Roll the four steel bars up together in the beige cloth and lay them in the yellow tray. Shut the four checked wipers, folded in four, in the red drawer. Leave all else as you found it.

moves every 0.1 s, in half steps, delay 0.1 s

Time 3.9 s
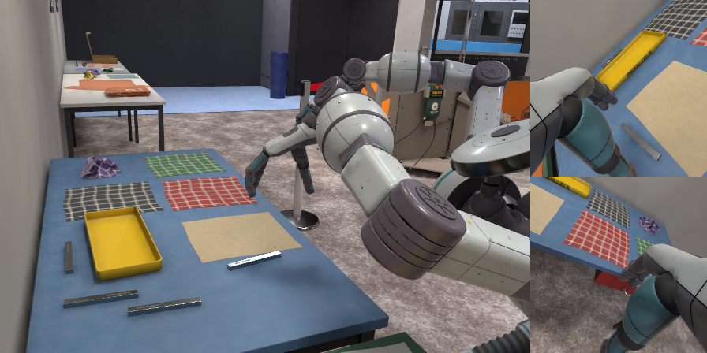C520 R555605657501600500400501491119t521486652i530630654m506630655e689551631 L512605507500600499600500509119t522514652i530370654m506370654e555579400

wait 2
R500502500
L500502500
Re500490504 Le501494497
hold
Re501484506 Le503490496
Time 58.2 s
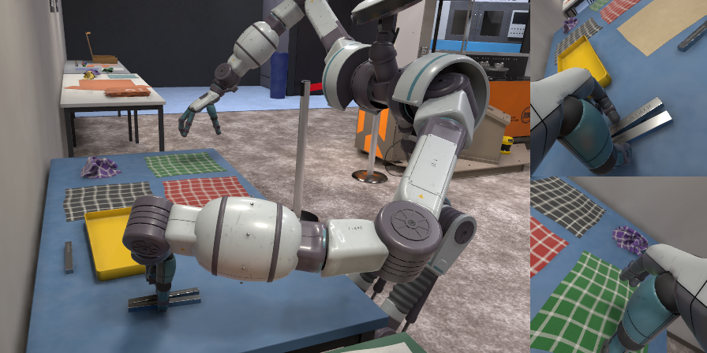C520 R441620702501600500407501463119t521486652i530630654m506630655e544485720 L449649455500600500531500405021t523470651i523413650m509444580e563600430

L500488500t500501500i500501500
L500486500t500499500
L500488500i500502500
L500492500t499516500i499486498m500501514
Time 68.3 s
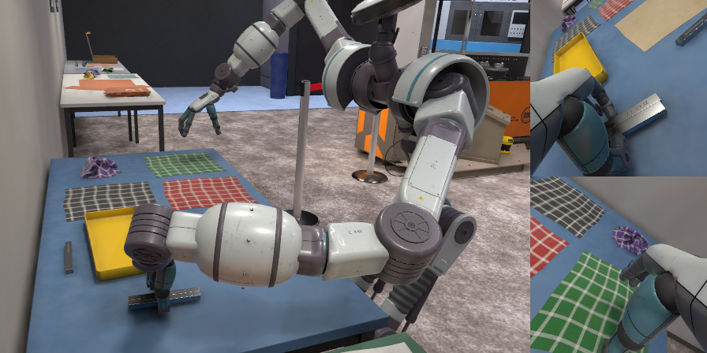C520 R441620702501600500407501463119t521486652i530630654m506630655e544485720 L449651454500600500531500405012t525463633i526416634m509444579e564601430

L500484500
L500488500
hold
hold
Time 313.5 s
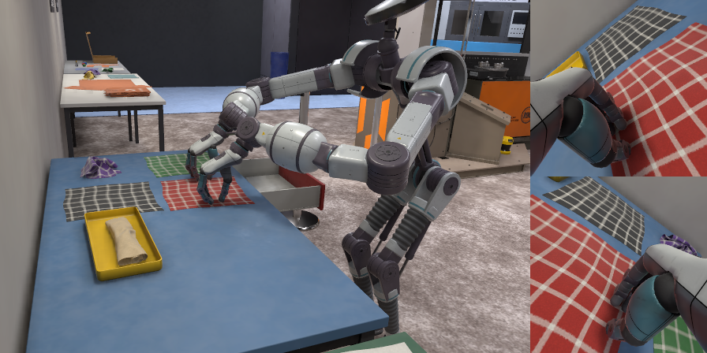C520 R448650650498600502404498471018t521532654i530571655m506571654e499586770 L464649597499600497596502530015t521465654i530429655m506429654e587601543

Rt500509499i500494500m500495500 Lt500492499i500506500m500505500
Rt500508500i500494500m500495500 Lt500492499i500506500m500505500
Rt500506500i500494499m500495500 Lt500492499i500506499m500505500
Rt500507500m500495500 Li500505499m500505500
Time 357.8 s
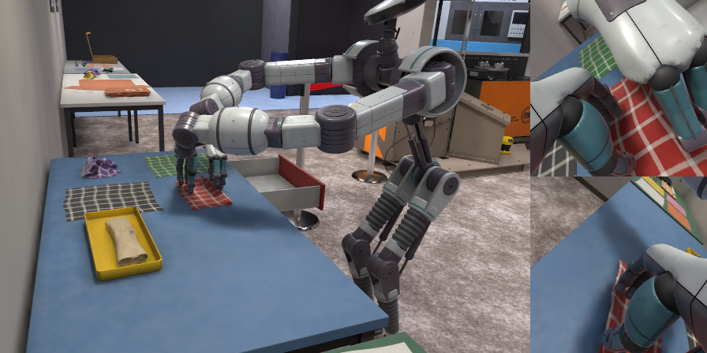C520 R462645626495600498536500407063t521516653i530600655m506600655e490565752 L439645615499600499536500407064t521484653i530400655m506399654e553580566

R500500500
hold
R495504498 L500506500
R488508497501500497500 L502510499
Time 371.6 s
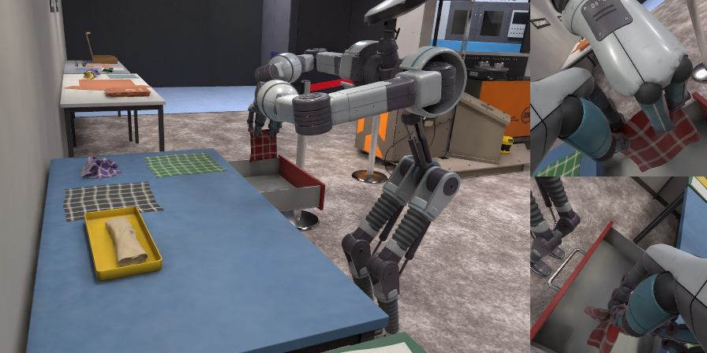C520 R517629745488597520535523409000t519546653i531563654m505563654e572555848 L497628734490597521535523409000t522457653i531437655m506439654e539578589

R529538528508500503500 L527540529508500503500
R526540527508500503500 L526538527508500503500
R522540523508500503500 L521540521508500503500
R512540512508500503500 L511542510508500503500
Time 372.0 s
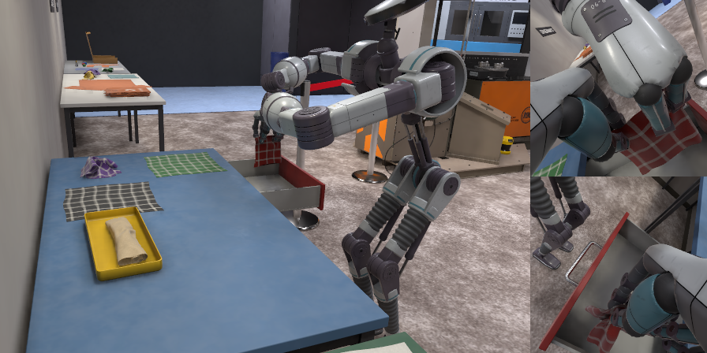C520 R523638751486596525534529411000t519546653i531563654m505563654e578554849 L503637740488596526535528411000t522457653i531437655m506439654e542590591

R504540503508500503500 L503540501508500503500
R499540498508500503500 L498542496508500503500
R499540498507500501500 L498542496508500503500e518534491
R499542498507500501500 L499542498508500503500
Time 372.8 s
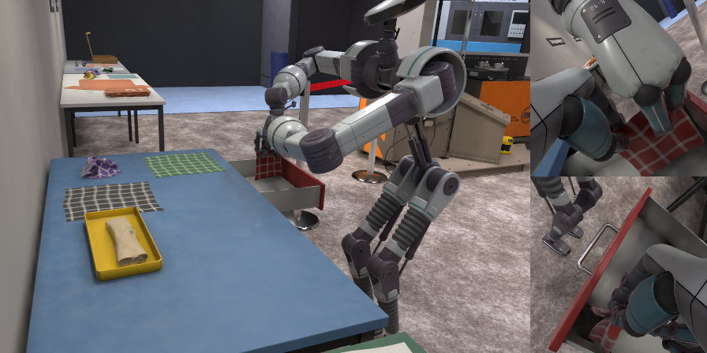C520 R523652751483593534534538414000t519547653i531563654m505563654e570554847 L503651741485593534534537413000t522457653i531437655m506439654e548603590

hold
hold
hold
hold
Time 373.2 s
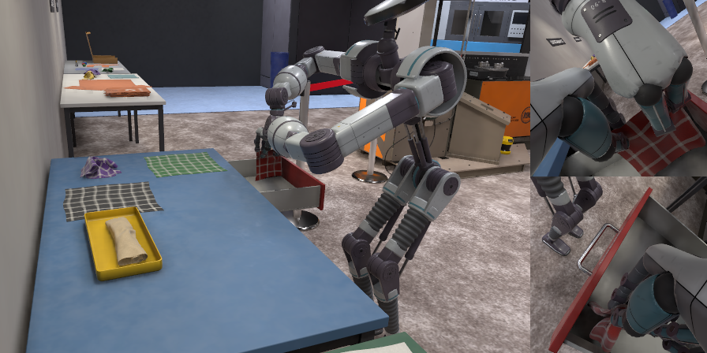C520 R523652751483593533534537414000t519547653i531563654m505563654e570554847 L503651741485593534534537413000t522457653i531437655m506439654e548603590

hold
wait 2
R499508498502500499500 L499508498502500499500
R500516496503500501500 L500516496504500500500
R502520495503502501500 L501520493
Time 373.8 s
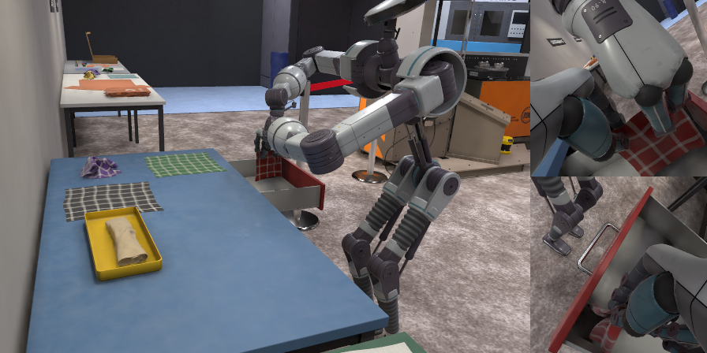C520 R523654751482592534534538414000t519547653i531563654m505563654e568555847 L503653741485592535534538414000t522457653i531437655m506439654e549605589

R502520495504502500500 L501520493503500501500
R503518492504500500500 L503518492504500503500
R506516488503500501500 L503518488
R507514486503500501500 L505516482503500501500
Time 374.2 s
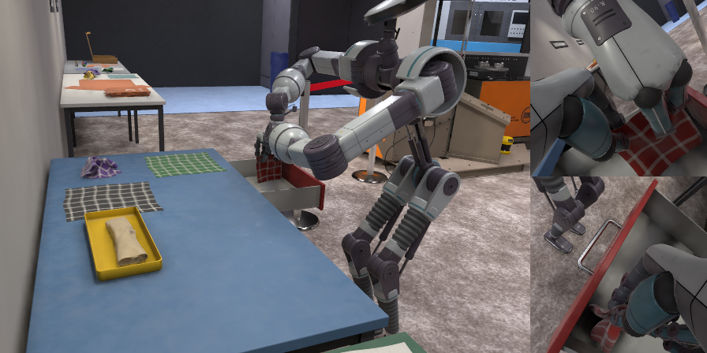C520 R524658749482591537533541415000t519547653i531563654m505563654e564555845 L504657739483591537533540415000t522457653i531437655m506439654e552609587

R507512481503500501500 L507512481
R508512479 L508512479503500501500
R509512478503500501500 L507512477503500501500
R509512478 L508512479503502501500
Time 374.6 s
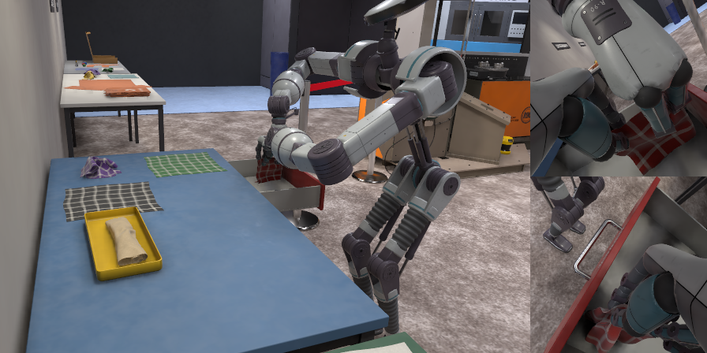C520 R526660745481590539533543416000t519547653i531563654m505563654e558557842 L505660735483591539533542416000t522457653i531436655m506439654e556611583

R508512479503500501500 L508510479503502501500
R508514480 L508514479503500501500
R508516480501500502500 L506518480
R508516480 L507516481
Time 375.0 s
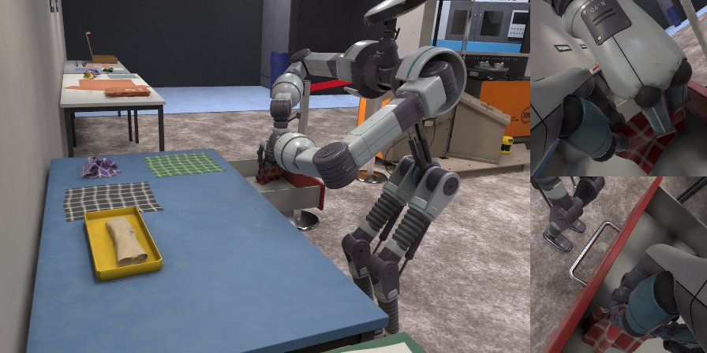C520 R527663741481590540532544416000t519547653i531563654m505563654e552559839 L507663730482590540533544416000t522457653i531437655m506439654e559612579

R507516481 L506516480502500499500
R507518481500500500500 L506518480
R508518479e470504483 L507518481
R508518480502500499500 L507518481501500502500
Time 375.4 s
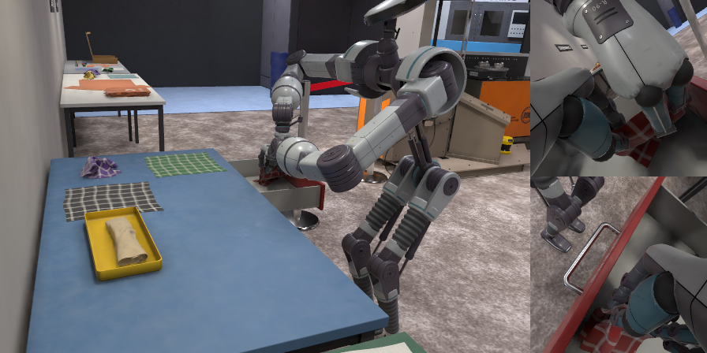C520 R529667736480589540532545417000t519547653i531563654m505563654e546560836 L509666726483590541533544417000t522457653i531436655m506439654e562613576

R507516481 L507518481
R506512488 L506512488
hold
L500500500
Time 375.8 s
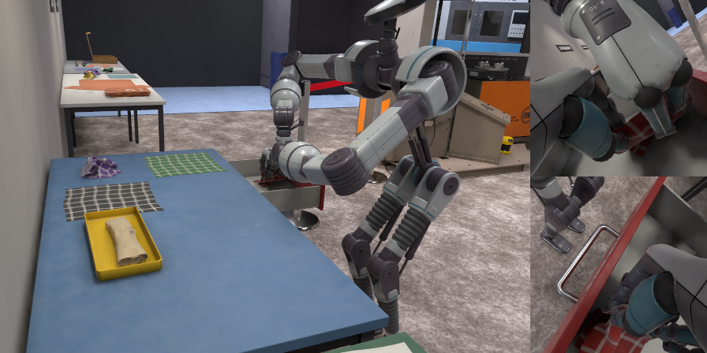C520 R530669734481589541533545417000t519547653i531563654m505563654e542562833 L510669724482589541532545417000t522457653i531437655m506439654e564614574

hold
hold
hold
hold
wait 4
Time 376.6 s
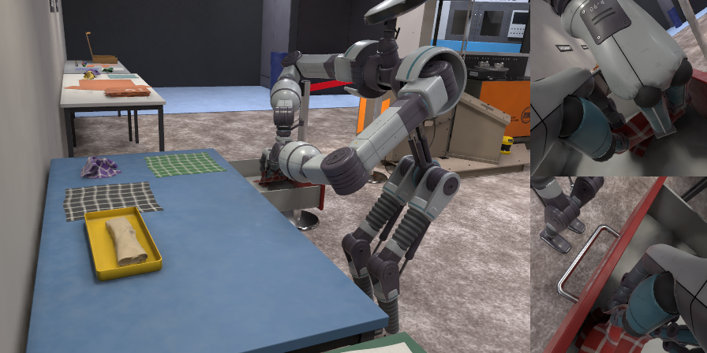C520 R530669734481589541533545417000t519547653i531563654m505563654e543562833 L510669724482589541532545417000t522457653i531437655m506439654e564614574

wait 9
R497478512498500501500 L496478511
R493458523497500499500 L492456521497500499500
R491448528497500499500 L491446527495500498500
R491450528497500499500 L491450527
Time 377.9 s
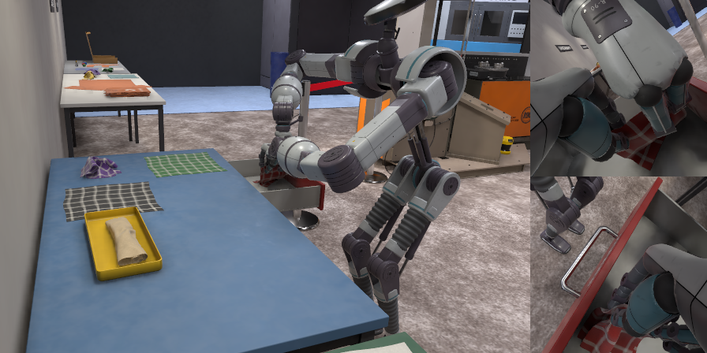C520 R529662738481590539533544416000t519547653i531563654m505563654e550559838 L508661727483590540533543416000t522457653i531437655m506439654e560611576

R491450527496502497500 L490448525497500499500e465464519
R491450527496502497500 L490450525495502498500e461460521
R488448530495500498500 L487448528495502498500e462460527
R489448536495500498500 L488446535495500498500e463462533
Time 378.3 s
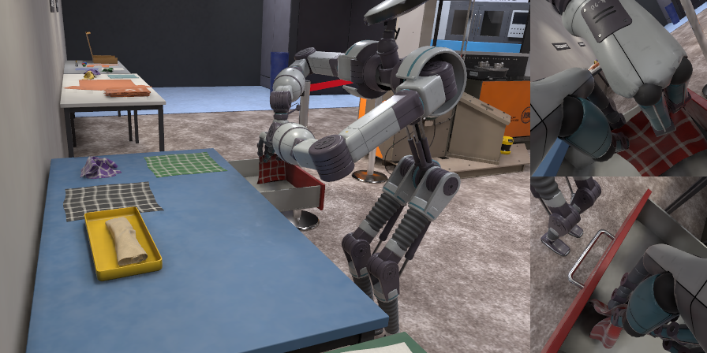C520 R526651743482592536533540415000t519547653i531563654m505563654e562556844 L506651733484592537533540415000t522457653i531437655m506439654e553604581

R486446540495500498500 L488444539492500497500
R487446542494500496500 L486444540492500497500
R485446543494500496500e560502518 L484444541493500499500
R485446543495502498500 L486446540492500497500
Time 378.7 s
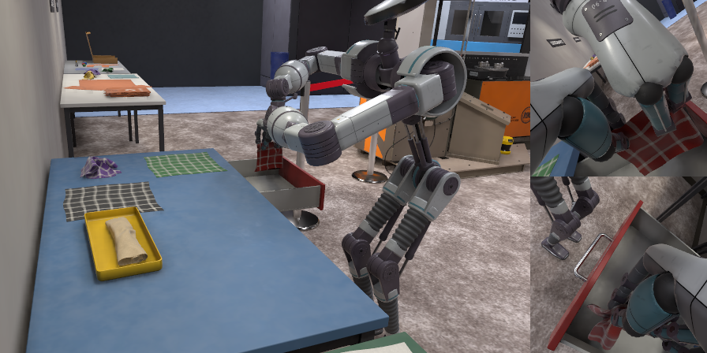C520 R523639752484594531534534413000t519547653i531563654m505563654e576554849 L503639741486594532534535413000t522457653i531437655m506439654e544594590

R485450543495502498500 L484448541494500496500
R484456545496500497500 L483454543495500498500
R481474553498500496500 L480474551
R478492561 L477490559e478486561
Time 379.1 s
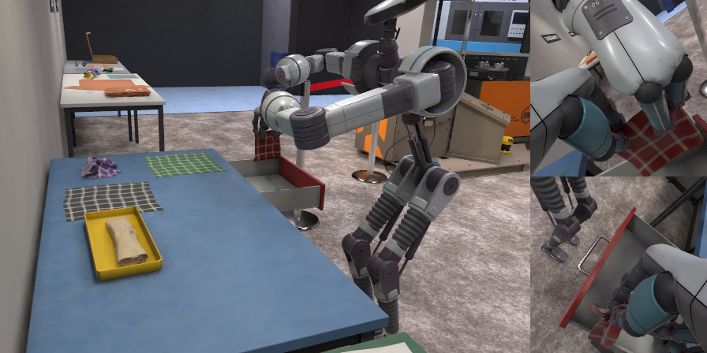C520 R519630763486595527535530411000t519547653i531563654m505563654e586554851 L498629753488595528535530411000t522457653i531437655m506439654e537586601

R475502565 L475500565
R475502565e529508504 L476502562
R480510556503500501500 L481510553
R485518543504500503500 L484518541504500503500
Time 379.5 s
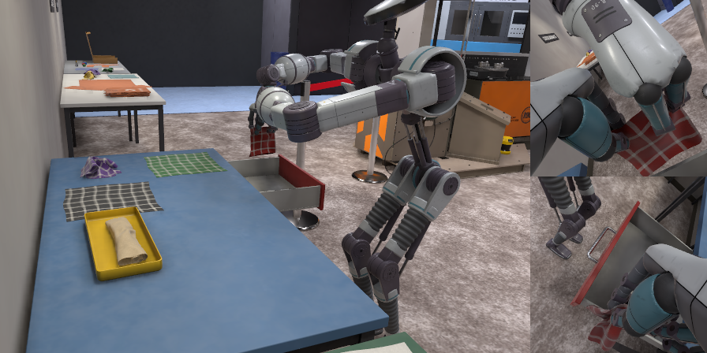C520 R514631775486595527535530411000t519547653i531563654m505563654e592555852 L494630764488595528534530411000t522457653i531437655m506439654e533585614

R491530528505500502500 L489530528505500502500
R492538517507502501500 L492542517505500502500
R494544512508502503500 L494546510506500504500e520558508
R496544511506500504500 L494544510506500504500e528574507
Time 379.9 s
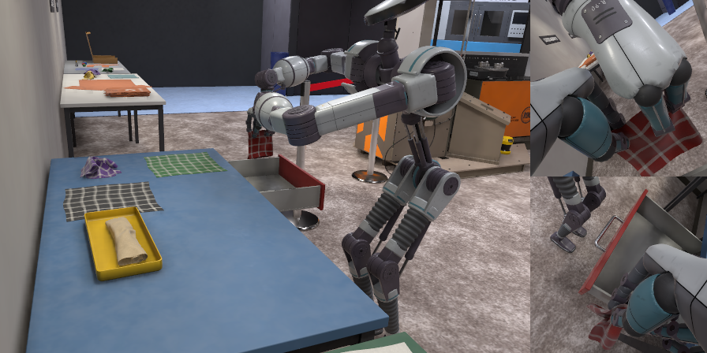C520 R512640780484594532534535413000t519547653i531563654m505563654e592554852 L492639770486594532534534412000t522457653i531437655m506439654e535593619

R499542507505500502500 L495544504506498504500
R500538500505500502500 L500540500506498504500
R505532487506500504500 L503532488506500504500
R509528476506500504500 L506526475505500502500
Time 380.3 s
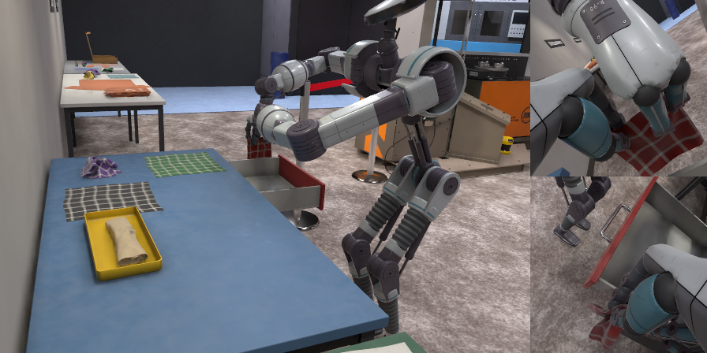C520 R512647780483592535533539414000t519547653i531563654m505563654e589553852 L492646770484592535534538414000t522457653i531437655m506439654e540604619

R510524471505500502500 L510524469505500502500
R512522470505500502500e476504496 L511524468507500501500
R512524470505500502500e476510496 L510526471505500502500
R512524470504500503500e475506494 L510522471505502502500
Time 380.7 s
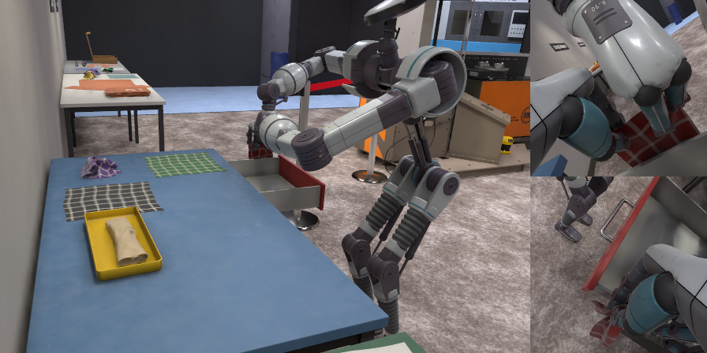C520 R515652773481590539533543416000t519547653i531563654m505563654e583554851 L494651763483590539533543416000t522457653i531437655m506439654e545610612

R512520470503500501500 L510520469
R513516467 L511516466503500501500
R514514465 L512514465
R514514465501500502500 L512514465
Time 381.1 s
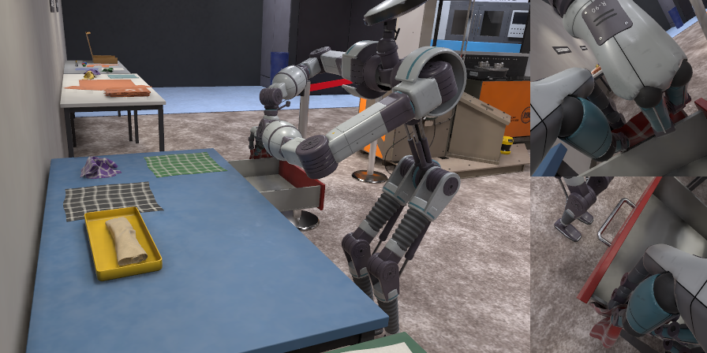C520 R517655767481590540533544416000t519547653i531562654m505563654e577554849 L497655757482590541533544417000t522457653i531436655m506439654e548614605

R513514467 L513514467
R513514467 L511516466
R512514465500500500500 L511516466503500501500
R511514468 L511514468
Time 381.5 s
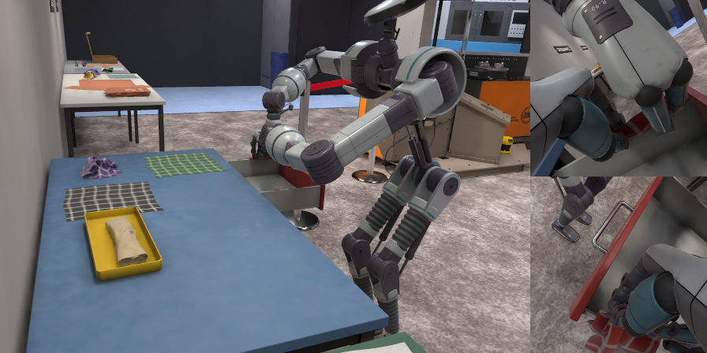C520 R520659760480589541532545417000t519547653i531562654m505563654e571555847 L500658749482589542533545417000t522457653i531436655m506439654e552616598

R509510478 L508508479
hold
hold
hold
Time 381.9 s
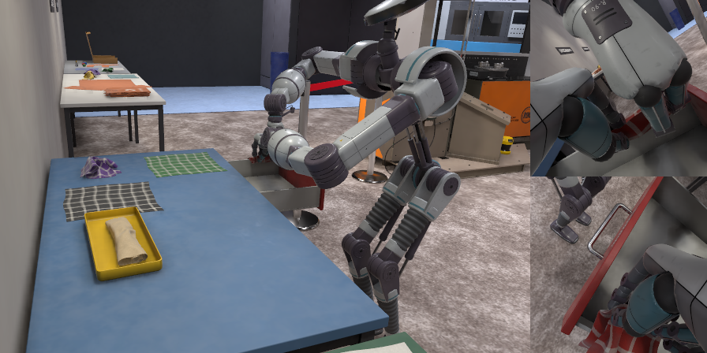C520 R520659758480589541532545417000t519547653i531562654m505563654e568555847 L500659748482589542533546417000t522457653i531437655m506439654e554617595

hold
hold
hold
hold
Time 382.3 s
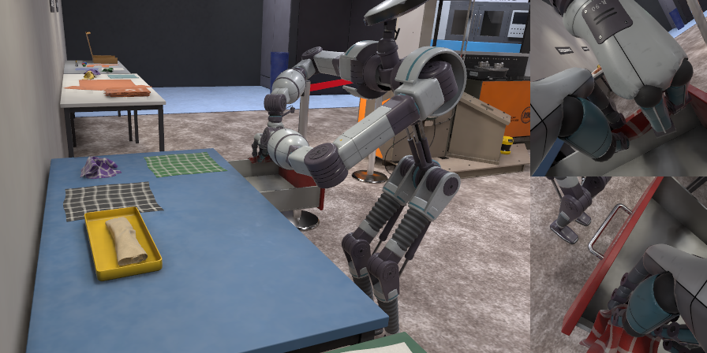C520 R521659758480589541532545417000t519547653i531562654m505563654e568555847 L500659748482589542533545417000t522457653i531437655m506439654e554617596

hold
hold
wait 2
R505508491 L502508490
R507516481502500499500 L506518480
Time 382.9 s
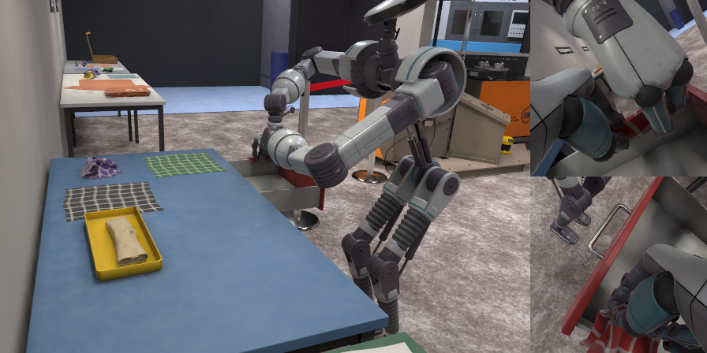C520 R521660757480589541532545417000t519547653i531562654m505563654e568555846 L501659747482589542532545417000t522457653i531437655m506439654e554617595

R509522476 L508522474e511498477
R509522476 L508522474
R509520478501500502500 L509520476
R509520478 L509524478502502499500
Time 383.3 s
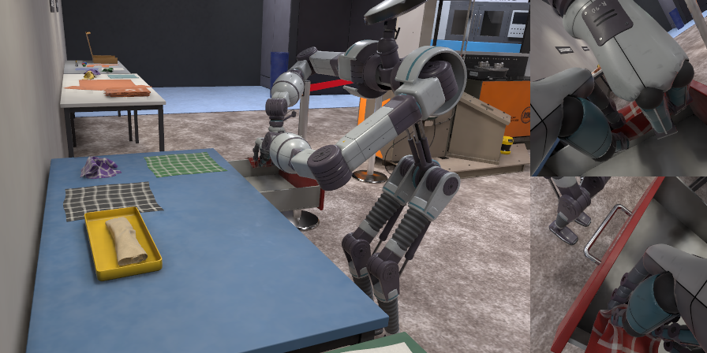C520 R523664752480589542532546417000t519547653i531562654m505563654e561556844 L502664742482589542533546417000t522457653i531437655m506439654e557618591

R509520478 L509522476503500501500
R509522476 L506522475
R509520478 L509520476
R508518479 L507516477
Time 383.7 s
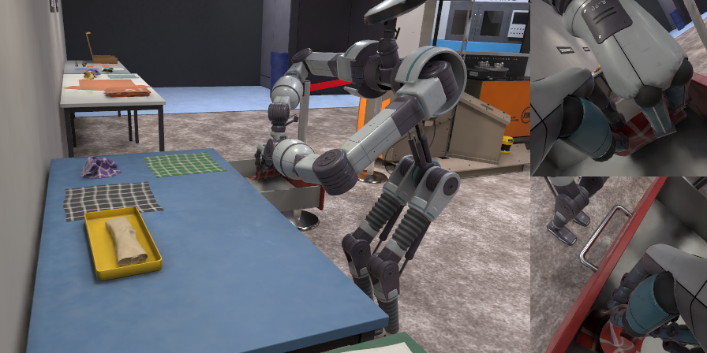C520 R525669747480588542532547418000t519547653i531562654m505563654e555558841 L505669736481588543532547418000t522457653i531436655m506439654e561620586

R508516479 L508516479
R508516479 L508516479
R508516480 L508518479
R508516480 L508518479
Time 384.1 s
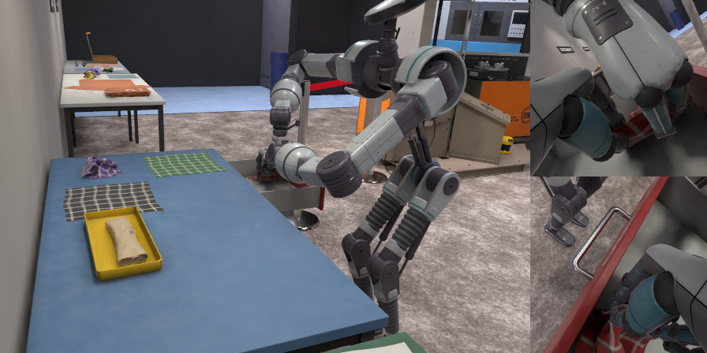C520 R526672743480589542532546418000t519547653i531562654m505563654e549560837 L506672733481588543532547418000t522457653i531437655m506439654e563620582

R508516480 L506516480
R508516479502500499500e466506481 L506514480
R508512480 L506512480
R506510480 L506510480
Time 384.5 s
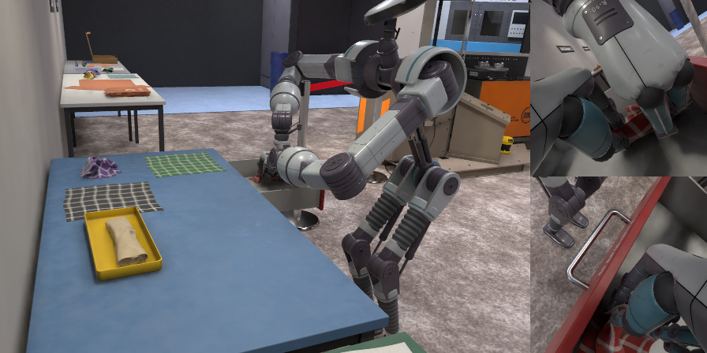C520 R528675739480588543532547418000t519547653i531562654m505563654e543562834 L508675728481588543533547418000t522457653i531437655m506439654e566620579

R508510480 L508510480
R509510482 L508510480
R508510483 L507510481
R508510483 L505510482
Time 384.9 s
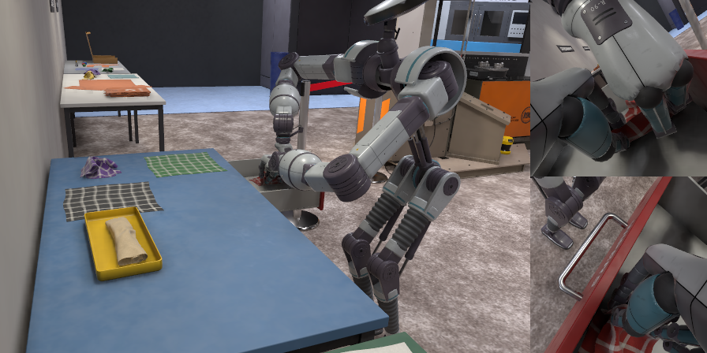C520 R530678735480588543532547418000t519547653i531562654m505563654e538564830 L509677724481588543532547418000t522457653i531437655m506439654e568620576

R504506489 L503506488
hold
R500500500
hold
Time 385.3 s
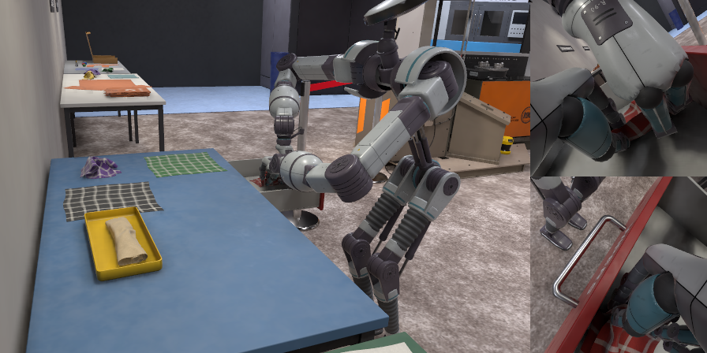C520 R530678733480588543532547418000t519547653i531562654m505563654e537565829 L510678723481588543532547418000t522457653i531437655m506439654e568620574

Ri497480491 Lt503467487
Rt505521492i498489495m501497497 Lt502477491i498514494m500501497
Rt504502498i499509500m501509499 Lt500495498i499496499m499489500
R502498499t503489501i499517501m501513500 Lt500508500i500484500m499483501
Rt503485501i499518501m500516500 Lt500512500i501482499m500484500
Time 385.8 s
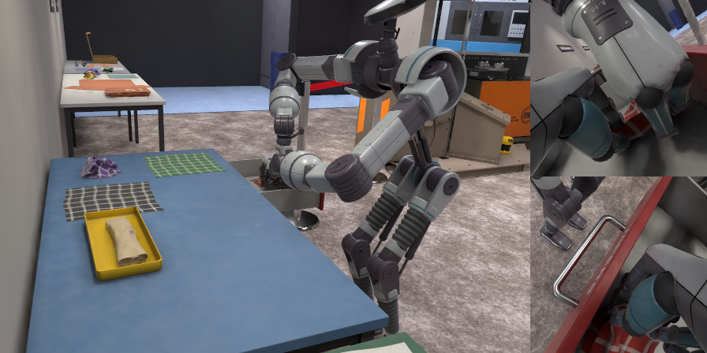C520 R530678733480588543532547418000t519548651i531567654m506568653e537565829 L510678723481588543532547418002t521455652i529433655m506432654e568620574

R500500500t501484502i499514500m500513501 L502500499t500513501i501484499m500488501
Rt500494500i499505499m500507500 Lt500506500i500494499m500494500
Rt500499500m500502500 Lt500501500i500499500
Li500501501
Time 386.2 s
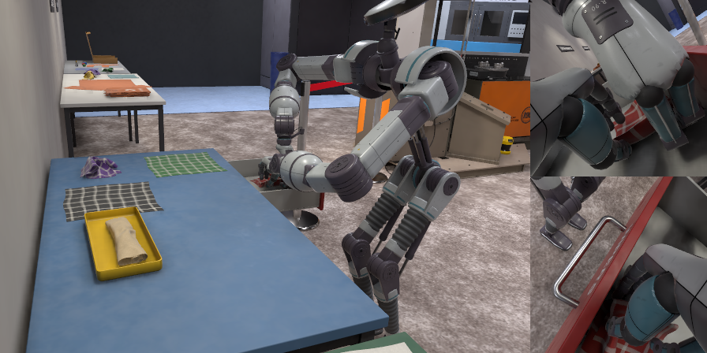C520 R531678733480588543532547418029t522533653i529582654m506583654e537565829 L510678722481588543532547418029t522467653i530417655m506417654e568620574

hold
R499498498 L500498500i500501500m500501500
hold
R501498497 L501498497
hold
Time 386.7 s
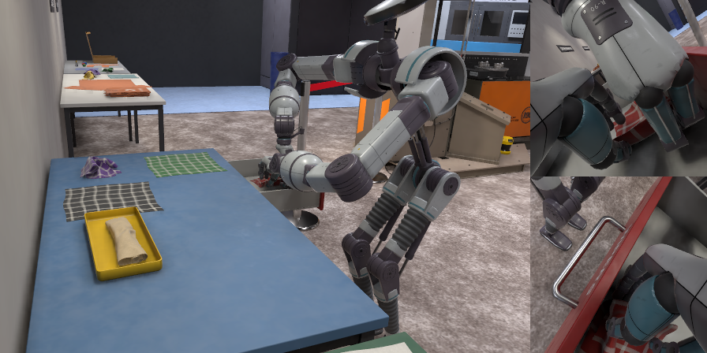C520 R531678733480588543532547418029t522533653i529582654m506583654e537565829 L510677722481588543532547418028t522467653i530418655m506418654e568619574

hold
L500500500
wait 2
R504500489 L504498489
R508498479498500501500 L508498479
